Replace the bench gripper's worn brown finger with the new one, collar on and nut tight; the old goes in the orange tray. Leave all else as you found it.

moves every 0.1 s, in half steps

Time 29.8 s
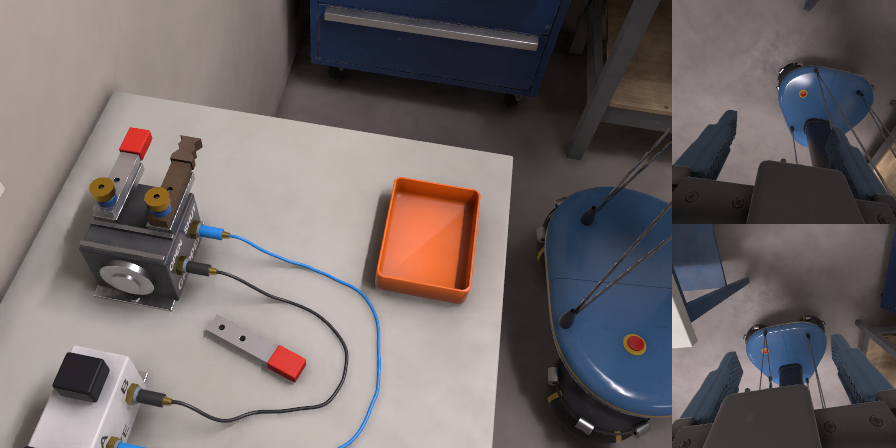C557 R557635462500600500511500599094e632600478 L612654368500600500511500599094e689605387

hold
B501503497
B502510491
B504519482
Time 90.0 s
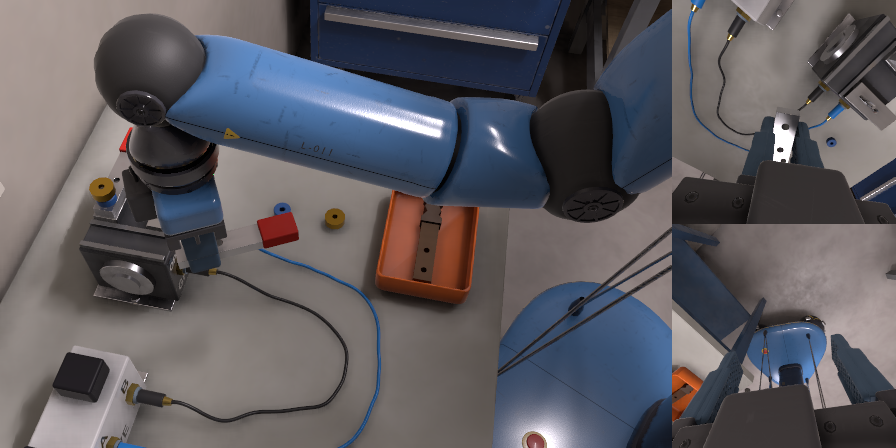C557 R545635456500600500562500579094e617600431 L469642341500600500468500595021e547599335

L482498532500464500500
L482498532500464500500
L482498532502464499500
L482496532503464501500
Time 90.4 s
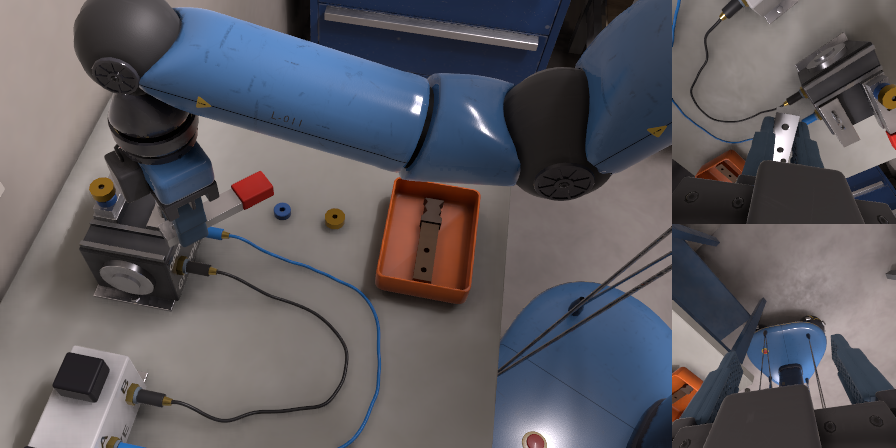C557 R545635456500600500562500579094e617600431 L464642348501600500442500582021e542596338

L482498532501464502500
L480498533500464500500
L482498532500464500500
L482498532500462500500
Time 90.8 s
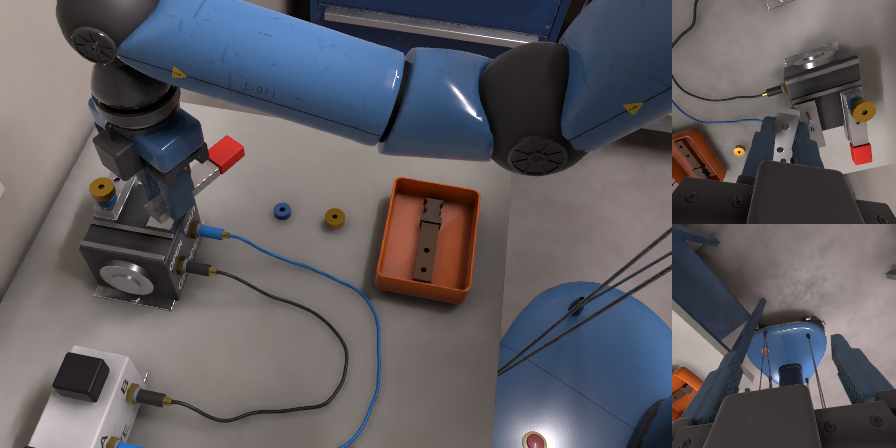C557 R545635456500600500562500579094e617600431 L460642355500600500424500565021e538593342

L482500532500462500500
L483500530500464500500
L486506524501464502500
L490512517501466502500
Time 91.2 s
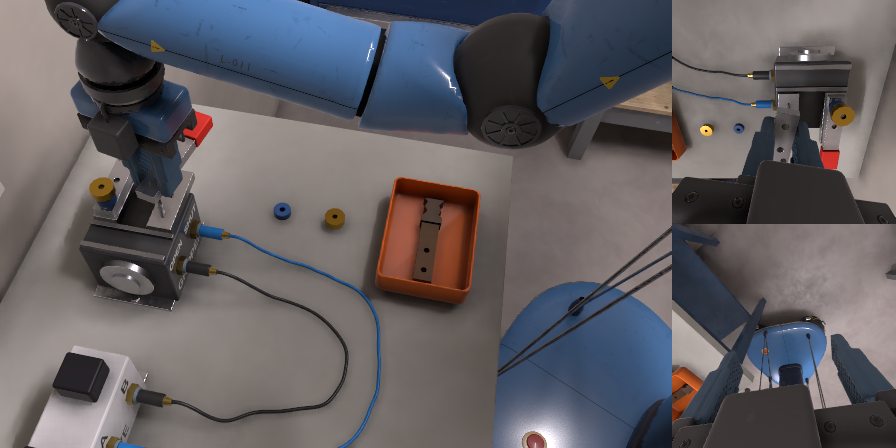C557 R545635456500600500562500579094e617600431 L456643362500600500407500537021e534590345

L493516510500472500500
L497514503500480500500
L501516502501490502500
L502516499
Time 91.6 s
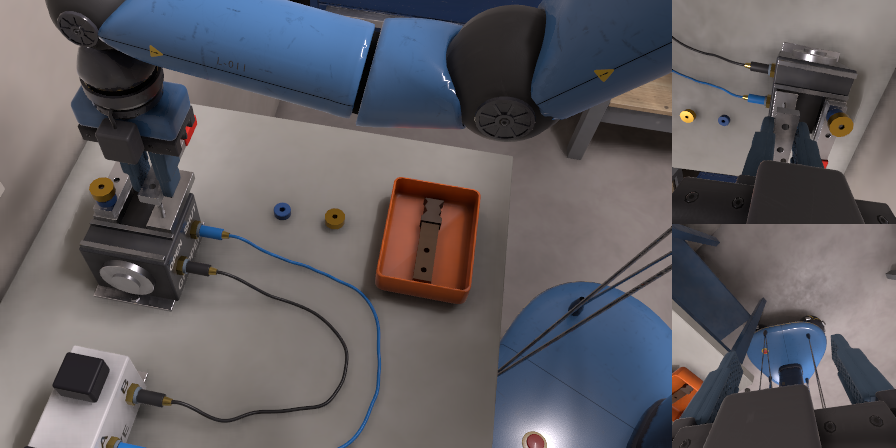C557 R545635456500600500562500579094e617600431 L455647364500600500402500522021e533589345

L502508499
L500500500502500499500
hold
hold
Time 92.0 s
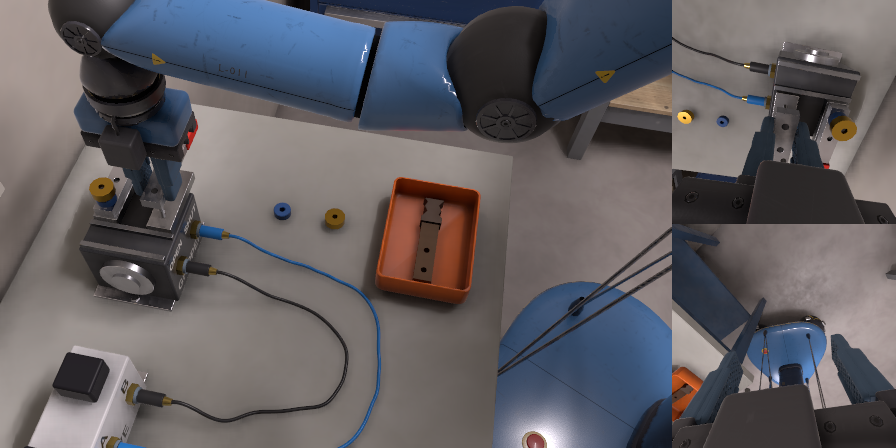C557 R545635456500600500562500579094e617600431 L455648364500600500402500522021e533589345

L502502499
L502506499498500501500
L502508499
L500508500
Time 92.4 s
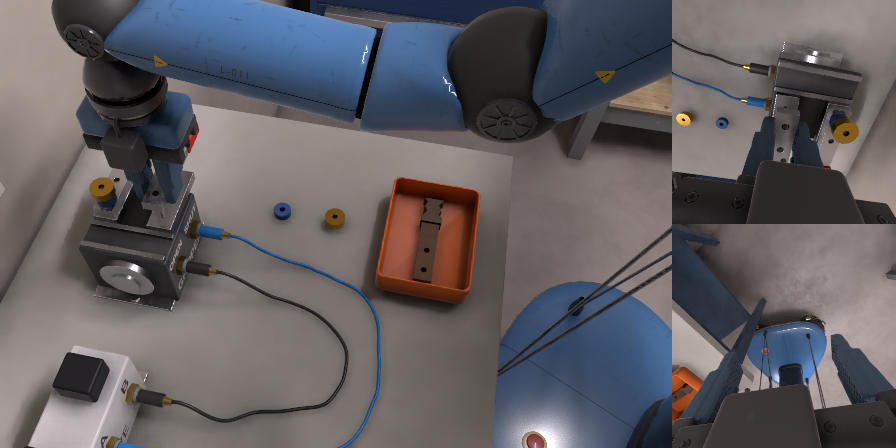C557 R545635456500600500562500579094e617600431 L455649363500600500402500522021e533589345

L500508500
L500508500
L502510499
L502508499
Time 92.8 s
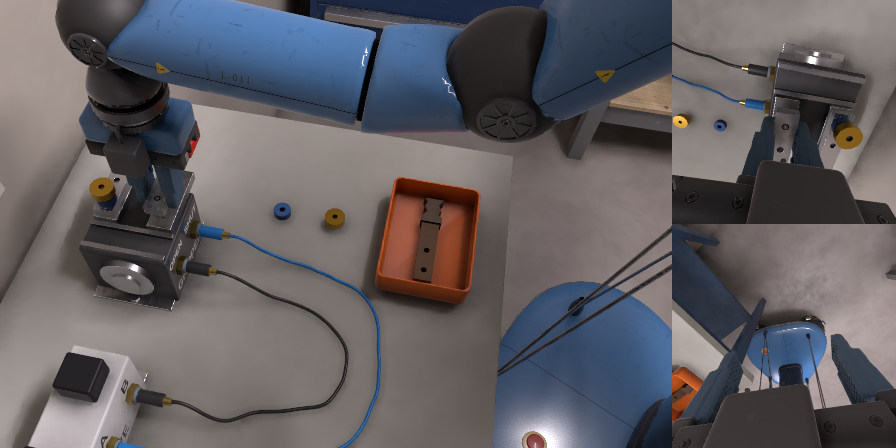C557 R545635456500600500562500579094e617600431 L455651364500600500402500522021e533589345

L500504500
hold
hold
L500506500
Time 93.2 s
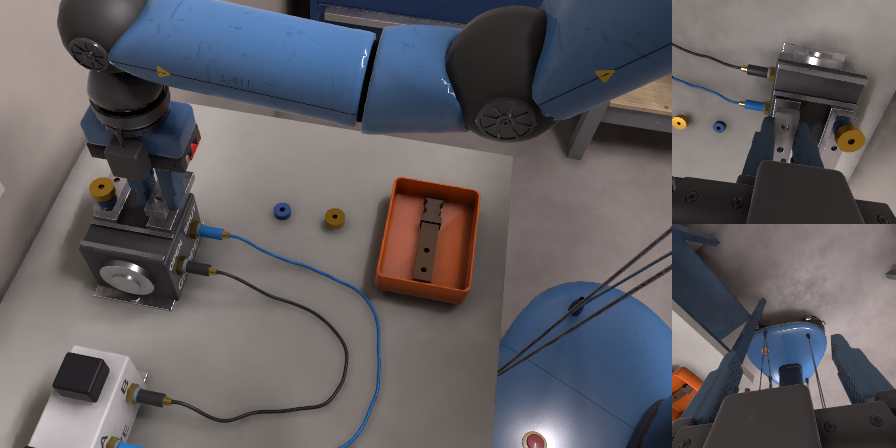C557 R545635456500600500562500579094e617600431 L455652364500600500402500522021e533589345

L500516500
L502520499
L502518499
L502510499
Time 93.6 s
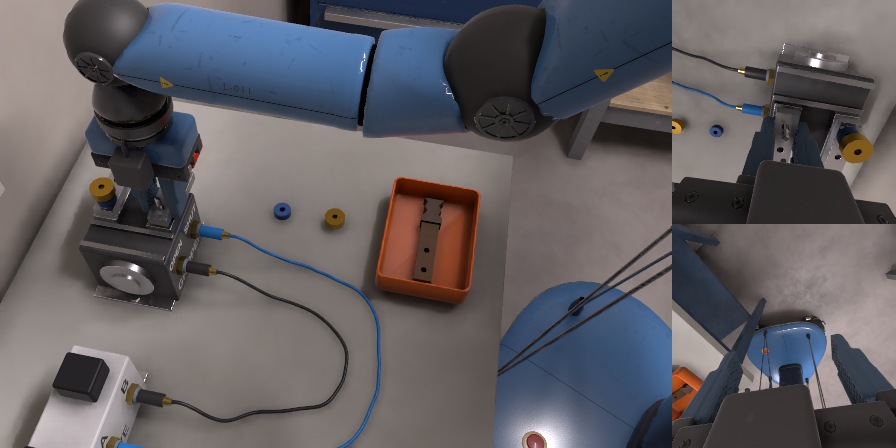C557 R545635456500600500562500579094e617600431 L455656363500600500402500522021e533589345

hold
hold
L500502500500500500519
hold
hold
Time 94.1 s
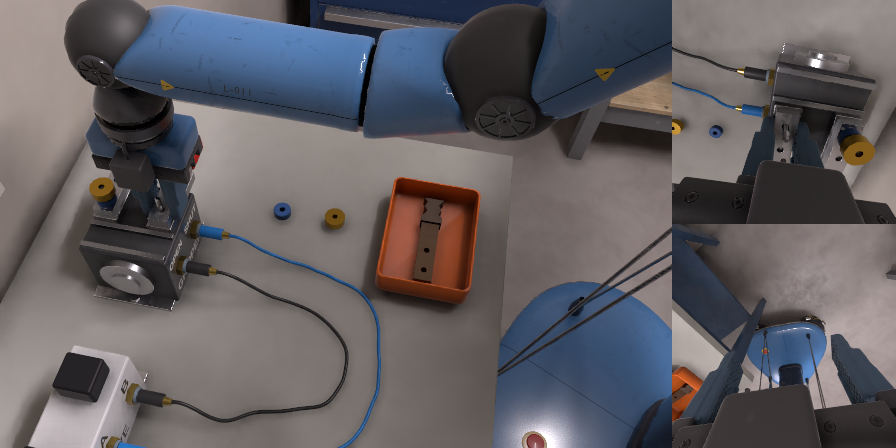C557 R545635456500600500562500579094e617600431 L455656363500600500402500522028e533589345

hold
hold
hold
hold
hold
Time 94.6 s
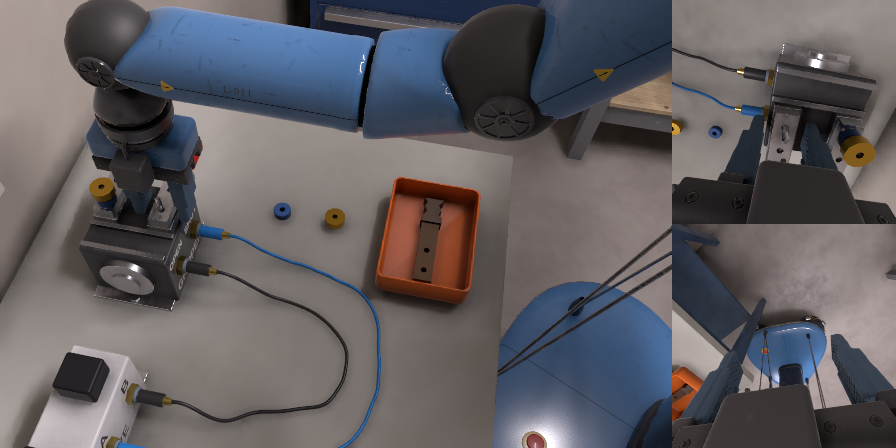C557 R545635456500600500562500579094e617600431 L455657363500600500402500522040e533589345

L500478500
L500458500
L502450499
L502454499
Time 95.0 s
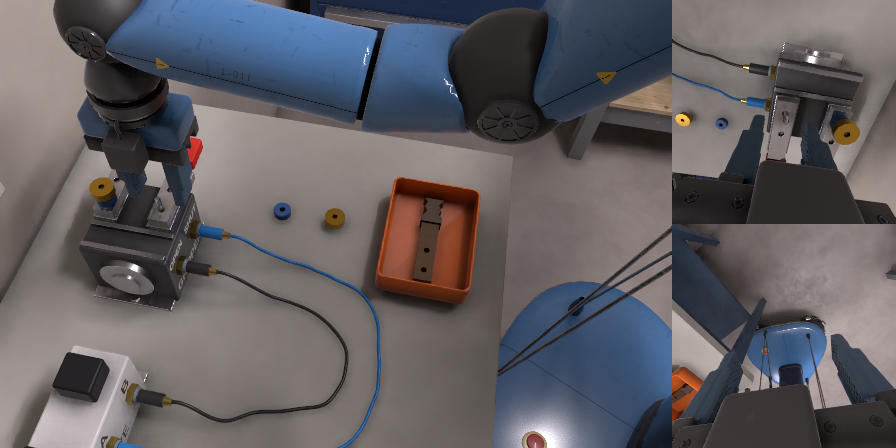C557 R545635456500600500562500579094e617600431 L455649363499600500402499522040e534589345

L506462504
L517474510
L547498521
L574520533
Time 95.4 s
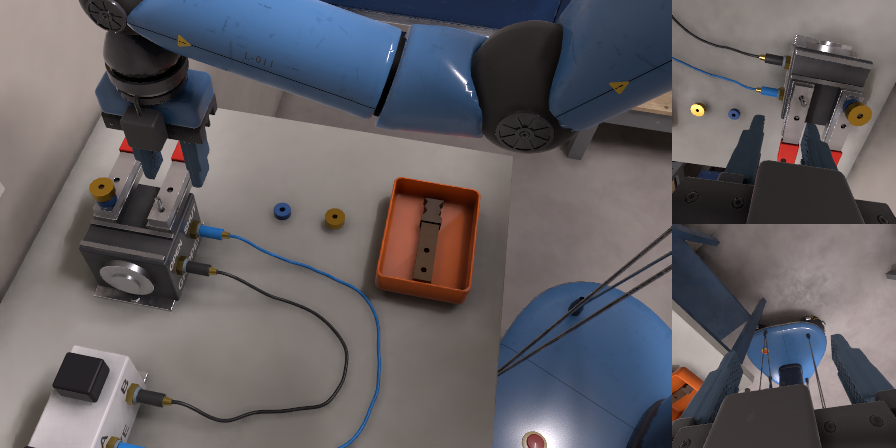C557 R545635456500600500562500579094e617600431 L462645367499600500402499522040e538593346

L584530541
L584532541
L575540535
L563552529
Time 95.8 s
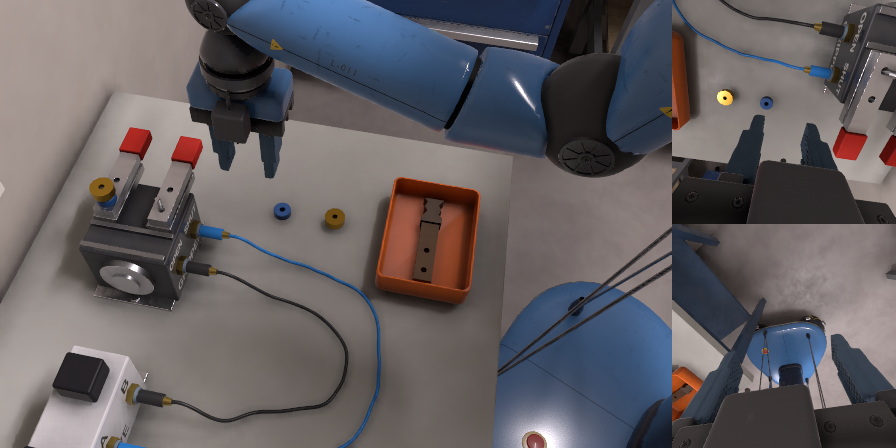C557 R545635456500600500562500579094e617600431 L480653376499600500402499522040e553601346

L547564521
L531570515
L517564508
L508550503
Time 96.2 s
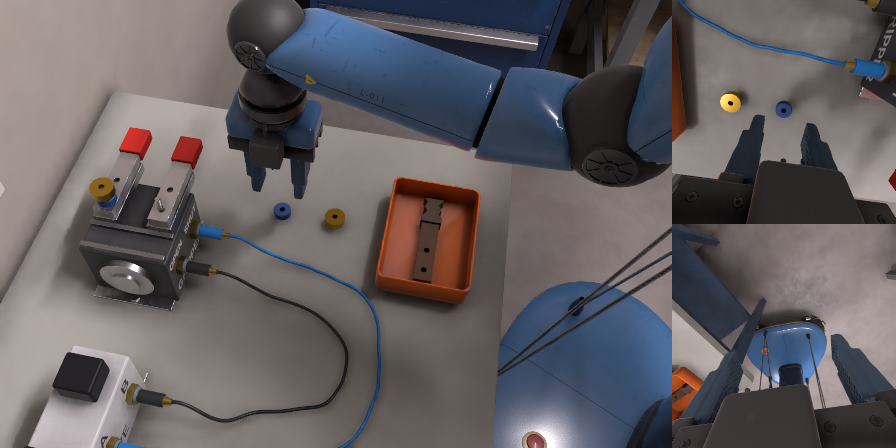C557 R545635456500600500562500579094e617600431 L486668378500600500402500522040e559604346

L502526499
hold
hold
hold
L501522502
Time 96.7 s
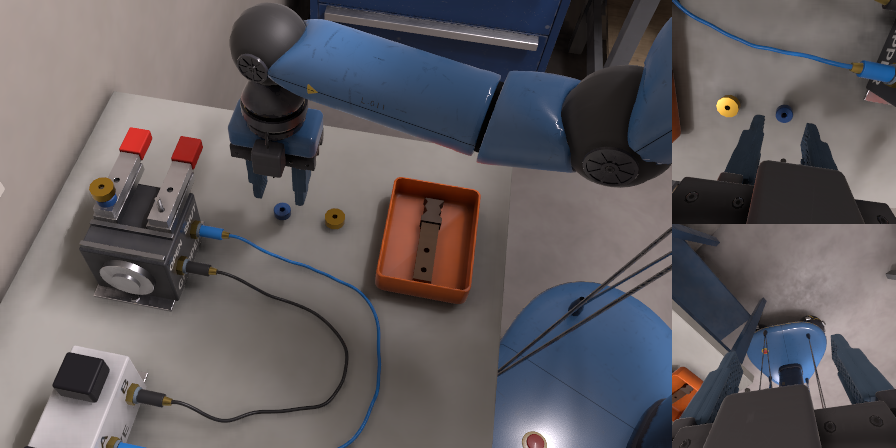C557 R545635456500600500562500579094e617600431 L486670378500600500402500522040e559604346

L501544502499498498500
L499548503
L498542501
L500524500
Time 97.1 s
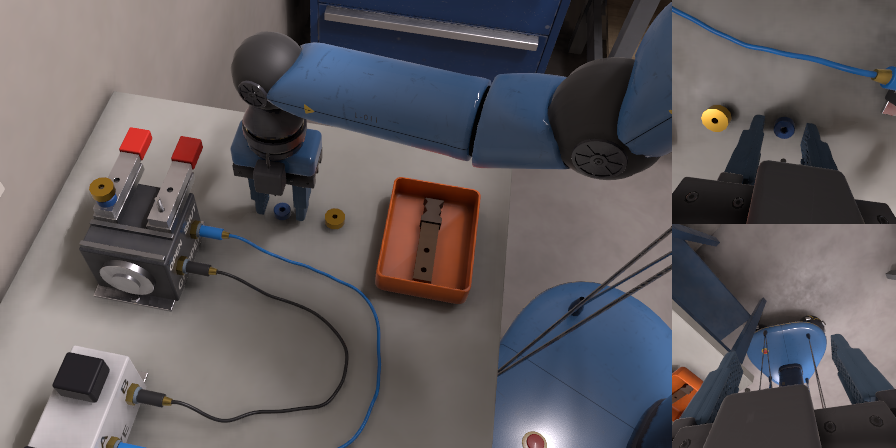C557 R545635456500600500562500579094e617600431 L486679379501600499402501521040e556602347

L502506499
hold
hold
L500500500500500500460
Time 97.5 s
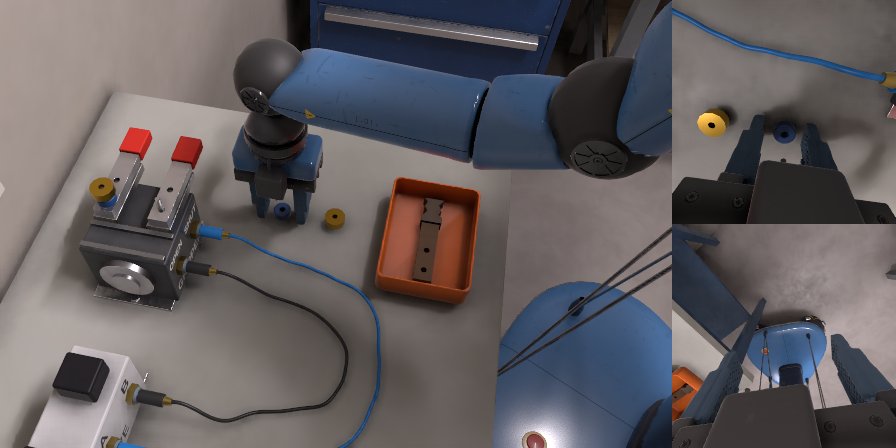C557 R545635456500600500562500579094e617600431 L486681379500600500402501521040e557602347

hold
hold
L500498500
hold
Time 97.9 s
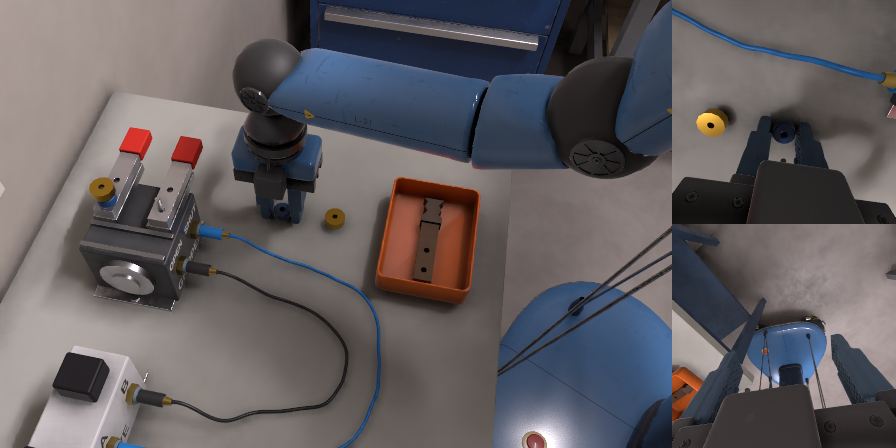C557 R545635456500600500562500579094e617600431 L486681379501600499402501521021e556602347

hold
hold
hold
L500486500
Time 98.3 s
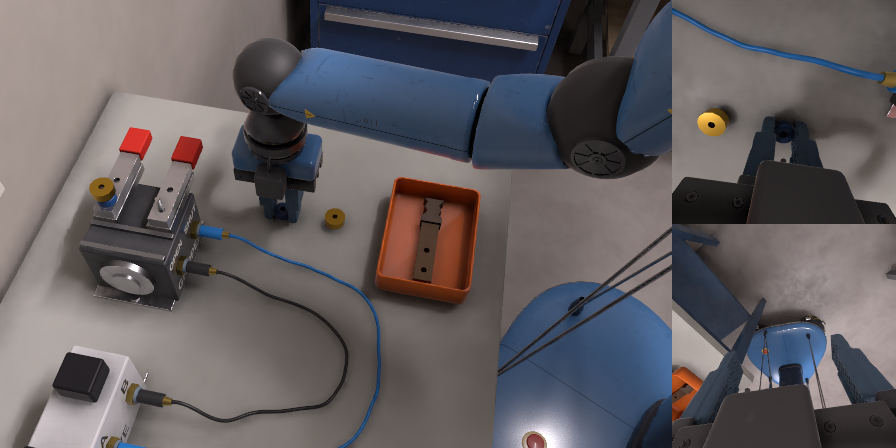C557 R545635456500600500562500579094e617600431 L486680379501600499402501521020e556602347

L500470500
L500452500
L499434498
L494418496
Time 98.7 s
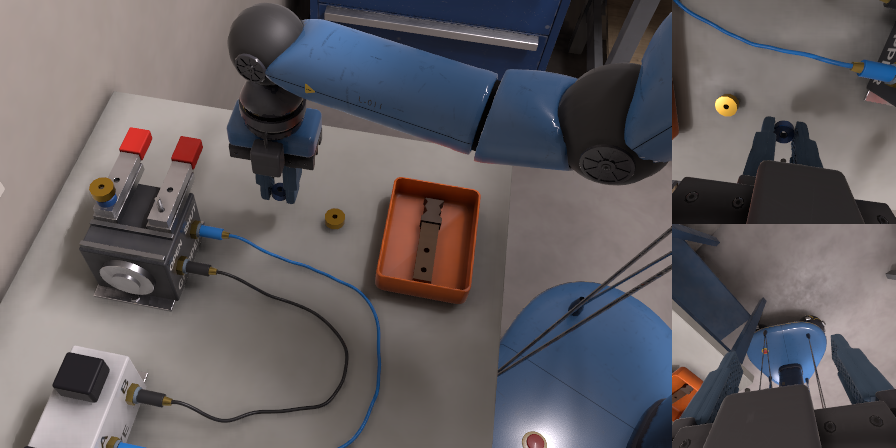C557 R545635456500600500562500579094e617600431 L486668378500600500402500521020e558603346

L485412491
L468418482
L450432472
L431446463500500500500
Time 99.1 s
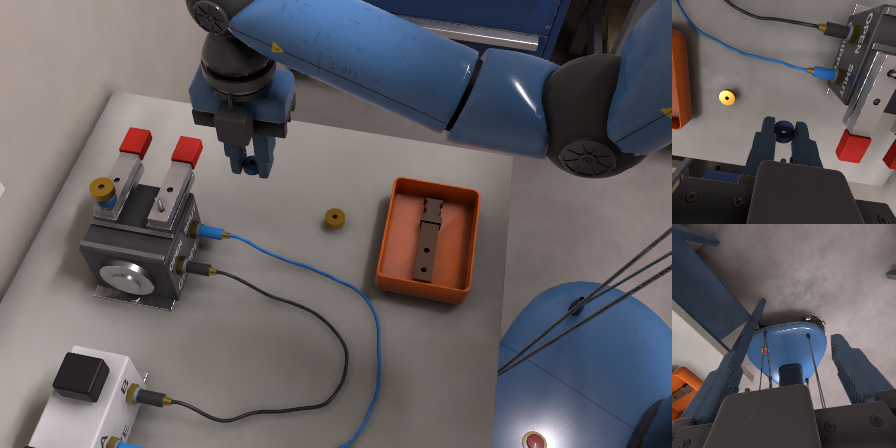C557 R545635456500600500562500579094e617600431 L479652375500600500402500521020e553601346

L419456455
L411462452
L413468451
L435486463
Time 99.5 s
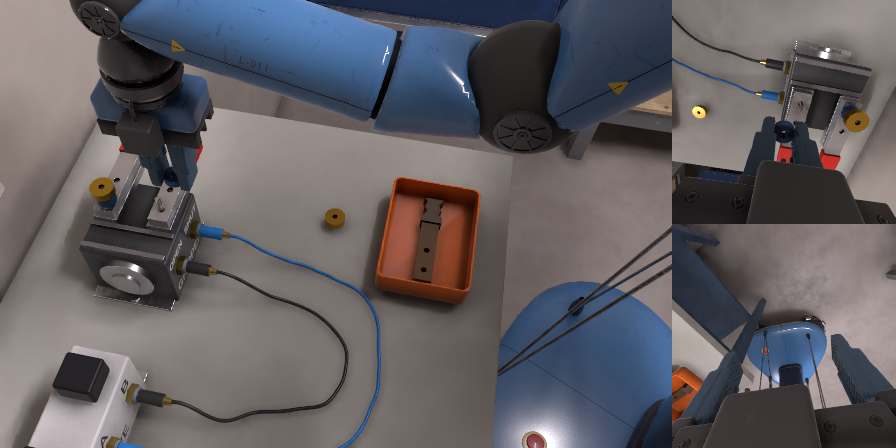C557 R545635456500600500562500579094e617600431 L460644364501600500402501521020e537592345

L462506478
L483516490
L497516497
hold
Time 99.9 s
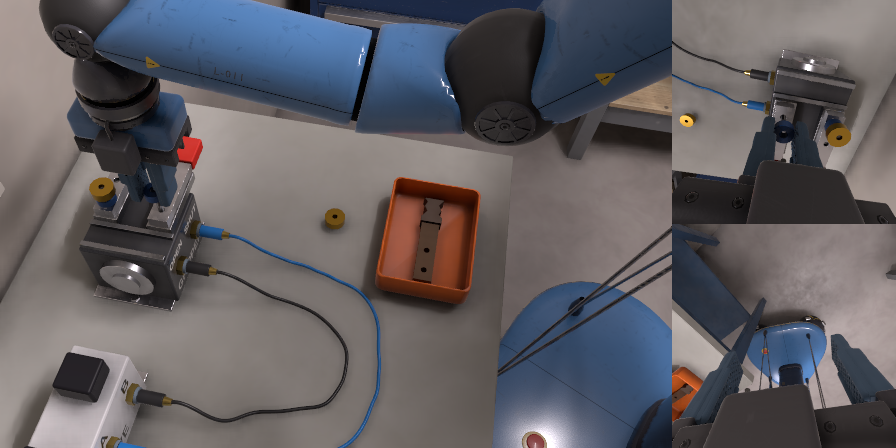C557 R545635456500600500562500579094e617600431 L455647361500600500402500521020e533589344

hold
hold
L500504500
L501506502
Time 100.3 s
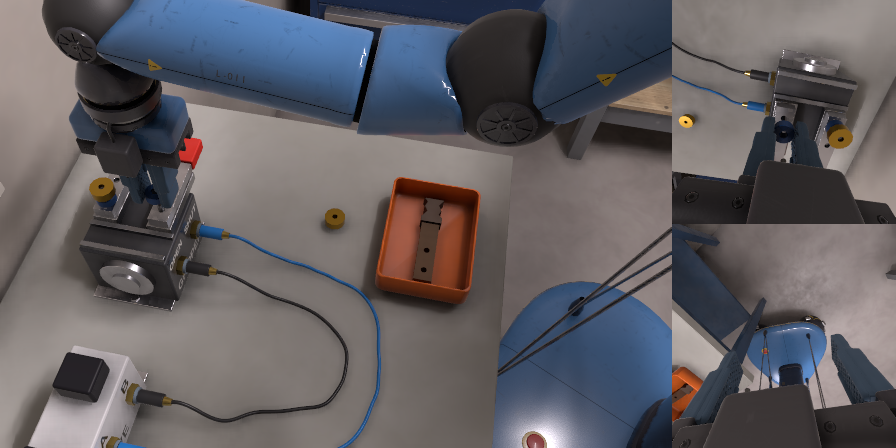C557 R545635456500600500562500579094e617600431 L455648361500600500402500521020e533589344

L501508502
L500508500
L500508500
L500510500
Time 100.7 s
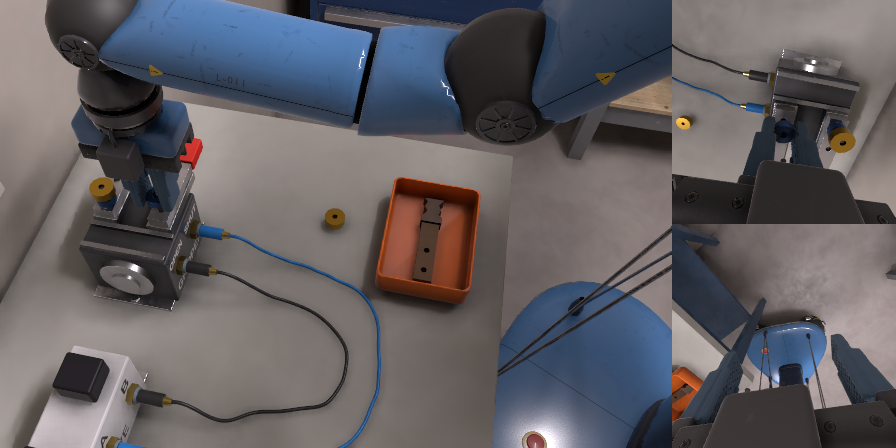C557 R545635456500600500562500579094e617600431 L455650361500600500402500521020e533589344

L500510500
L500508500
L502504499
hold
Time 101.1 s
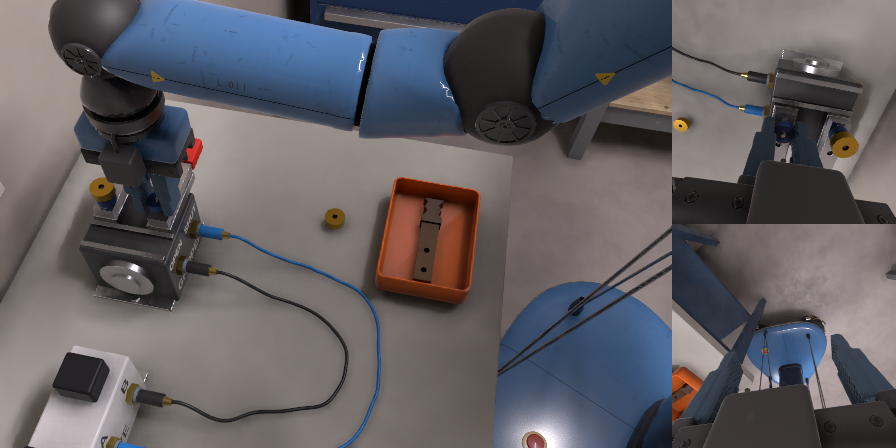C557 R545635456500600500562500579094e617600431 L454651361500600500402500521020e533589344

L500500500
hold
hold
L502508499
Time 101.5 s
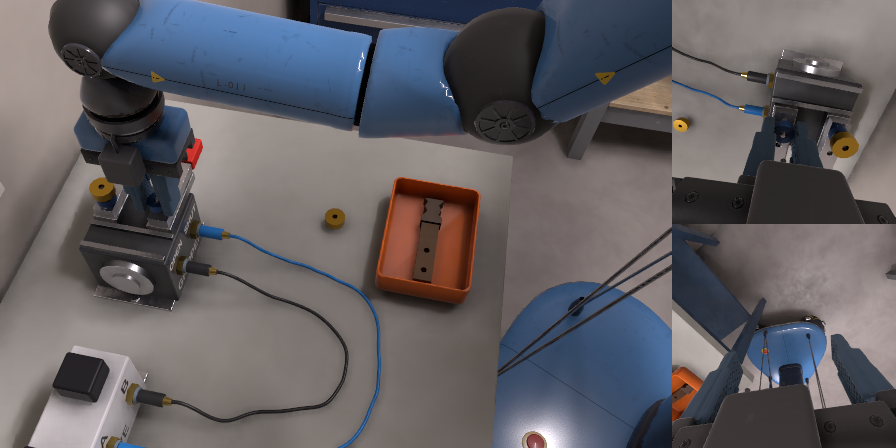C557 R545635456500600500562500579094e617600431 L454651361500600500402500521020e532589344

L502516499500500500520
L500512500
L500504500
hold
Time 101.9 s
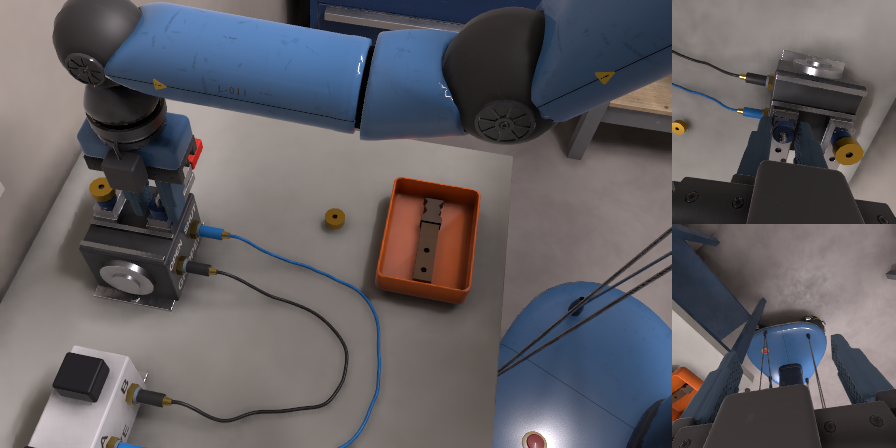C557 R545635456500600500562500579094e617600431 L455654361500600500402500521034e532589345

hold
hold
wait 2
L500468500
L503440501
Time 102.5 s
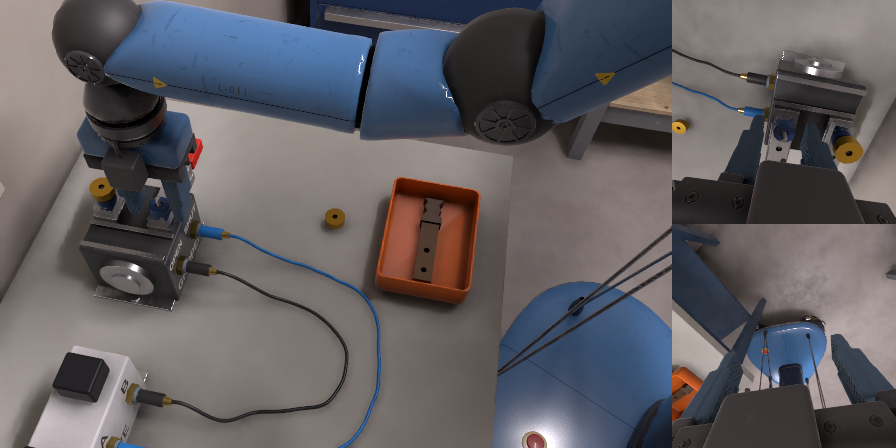C557 R545635456500600500562500579094e617600431 L455651361500600500402500521040e533589344

L510446502
L522468505
L553494516
L585514523502502499500
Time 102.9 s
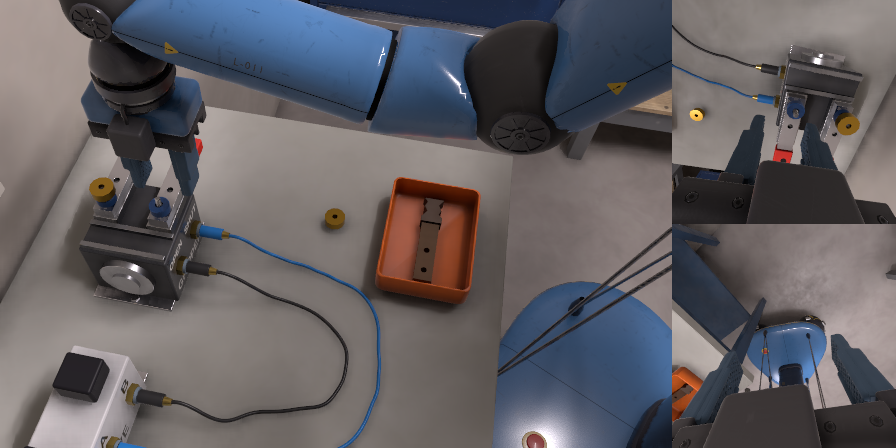C557 R545635456500600500562500579094e617600431 L461644363500600500402500521040e538593345

L600522528
L603524529
L600524528
L597526527
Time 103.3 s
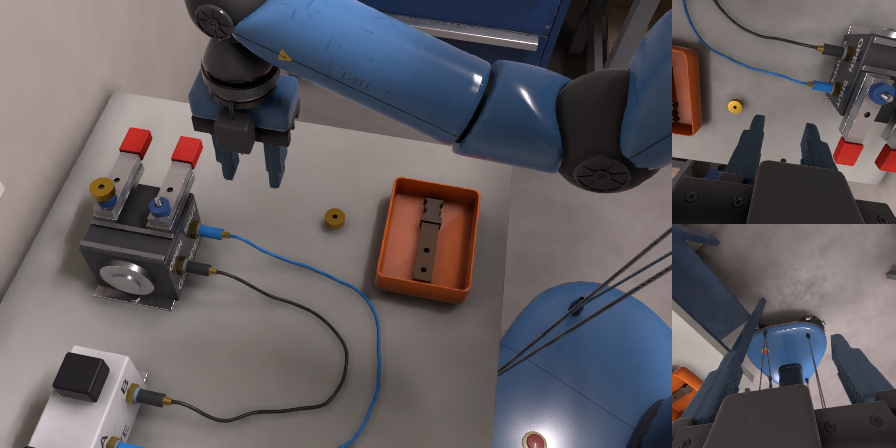C557 R545635456500600500562500579094e617600431 L483649369500600500402500522040e557603343

L588534524
L575544521
L557558516
L540568511
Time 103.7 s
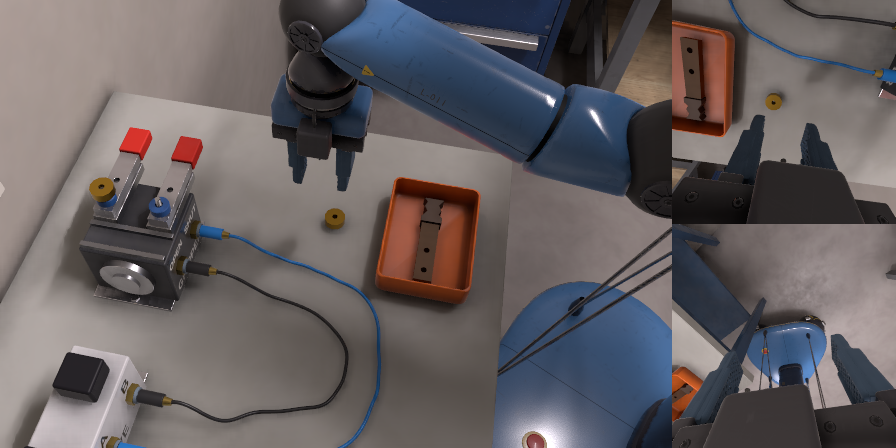C557 R545635456500600500562500579094e617600431 L498657374500600500402500522040e572608341

L522564505
L510552502
L503528501
L500508500
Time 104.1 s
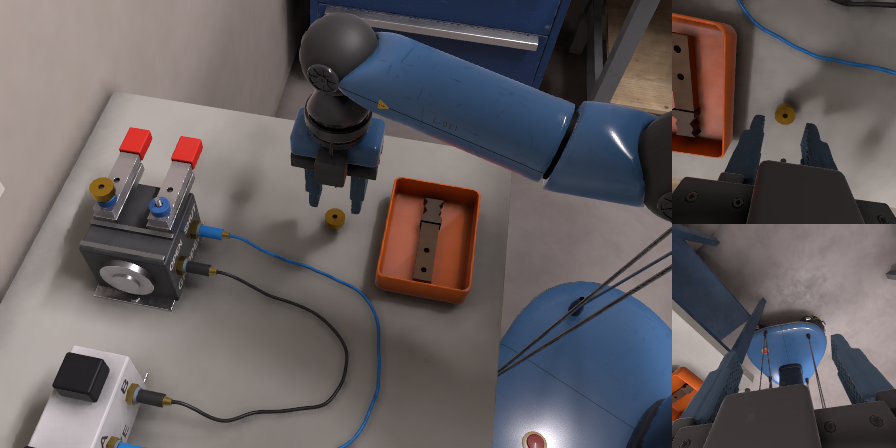C557 R545635456500600500562500579094e617600431 L503670375500600500402500522040e574608340

hold
hold
L500520500
L500542500498498501500
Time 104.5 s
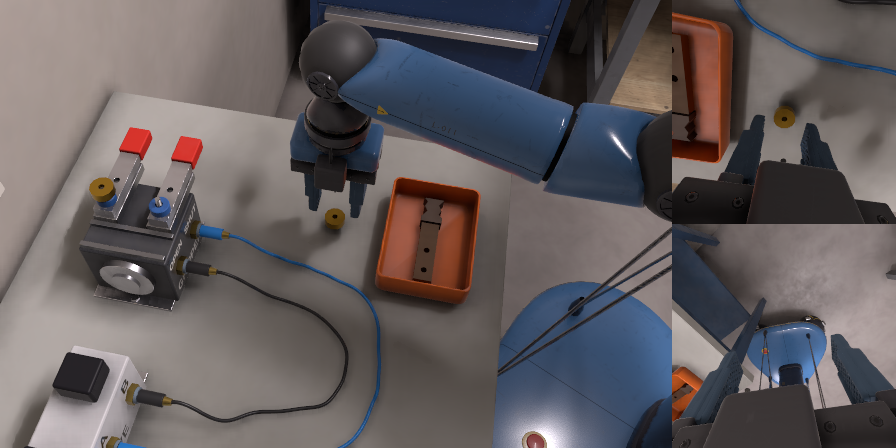C557 R545635456500600500562500579094e617600431 L503672375500600501402500522040e574608340

L500548500
L500542500
L499526498
hold
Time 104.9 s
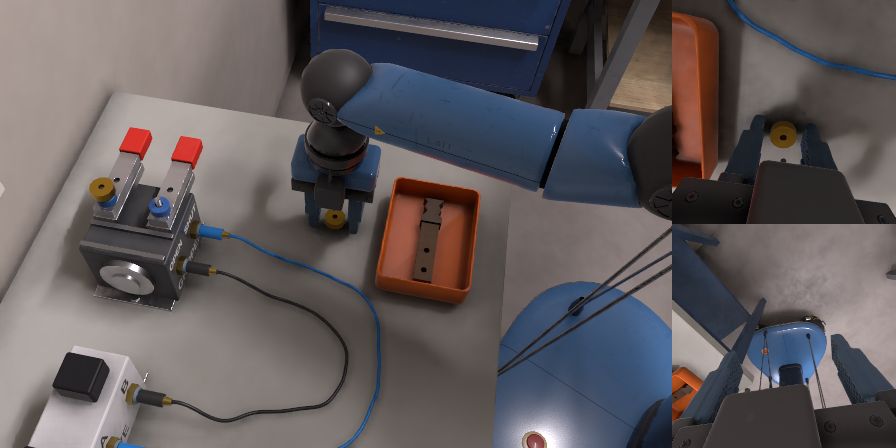C557 R545635456500600500562500579094e617600431 L502681375500600500402500521040e573608340

hold
L502498499500500500460
hold
hold
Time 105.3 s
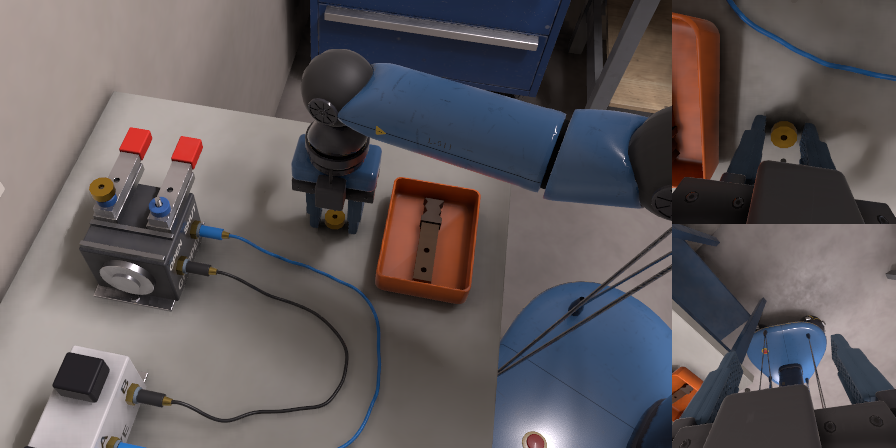C557 R545635456500600500562500579094e617600431 L503681375500600500402500521030e573608340

hold
hold
hold
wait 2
L500486500
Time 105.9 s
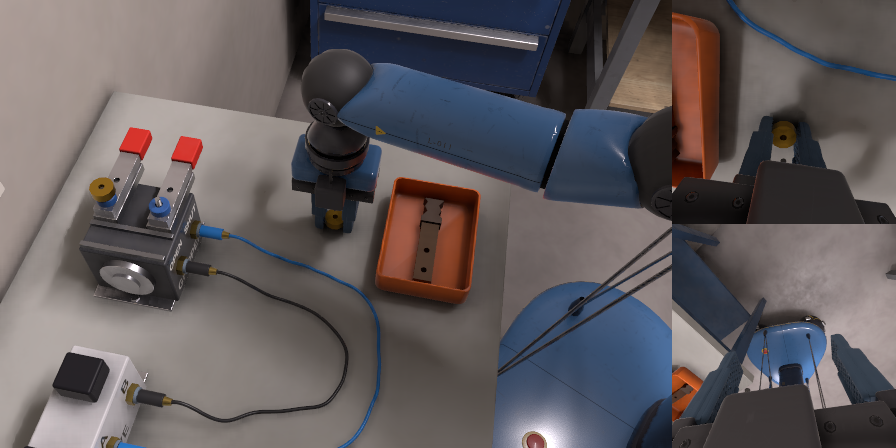C557 R545635456500600500562500579094e617600431 L503680375500600500402500521025e573608340

L500470500
L500450500
L500430500
L493416499
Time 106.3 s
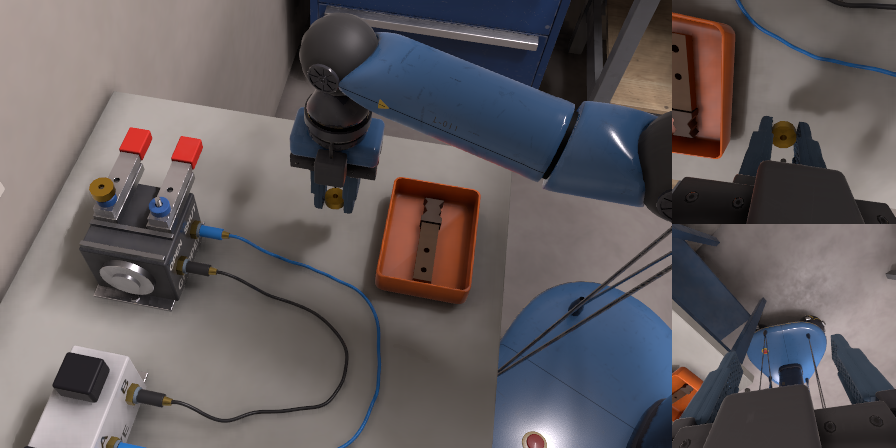C557 R545635456500600500562500579094e617600431 L502667375500600500402500521025e574608340

L480412496
L460422489
L442436482
L422452478
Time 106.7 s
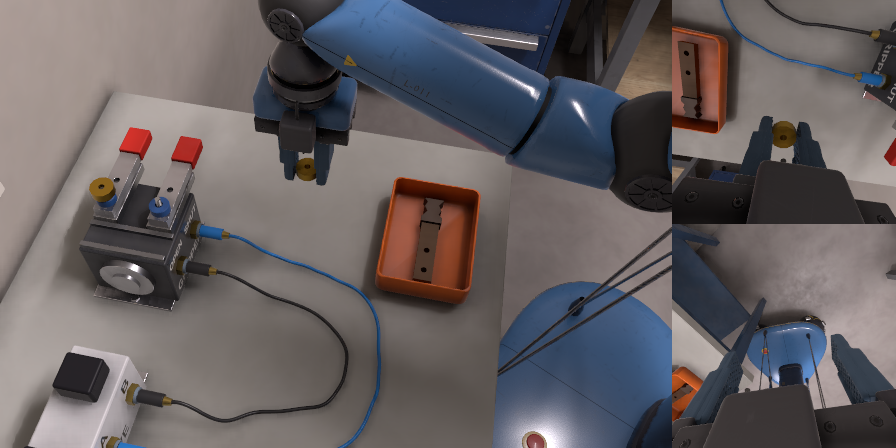C557 R545635456500600500562500579094e617600431 L492651372500600500402500521025e567607342

L407466474
L399472471
L397472470
L397472471
